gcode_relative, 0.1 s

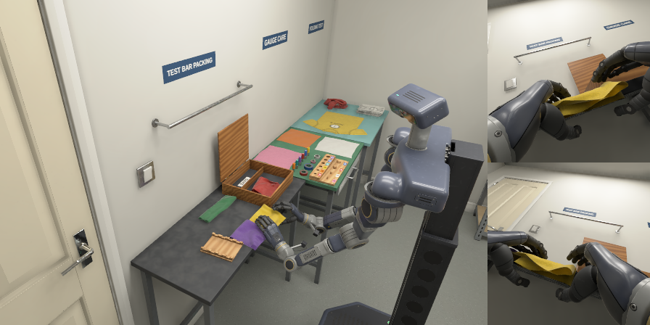R 551 -57 793, 82 53 -20, 24 0 97, 67, tips 15 7 124, 21 88 125, 4 90 125, -13 91 122, -27 92 108. L 575 31 786, 83 -48 -27, -31 0 -95, 65, tips 15 -8 124, 21 -87 125, 4 -89 125, -13 -88 121, -27 -90 109. Base. Camera 38 1206 1831, 43 -77 -48, -87 -49 1

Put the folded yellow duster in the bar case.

T1 G91 G1 X1.4 Y0.3 Z-0.1 A0.0 B0.0 C0.0 S70.1
T2 G91 G1 X0.0 Y-0.7 Z-1.1 A0.0 B0.0 C0.0 S54.7
T2 M100 (thumb) 0.0 -7.4 0.0
T2 M100 (index) 0.0 4.3 0.0
T2 M100 (middle) 0.0 2.5 0.0
T2 M100 (ring) 0.0 2.0 -0.8
T2 M100 (little) 0.2 1.4 -0.5
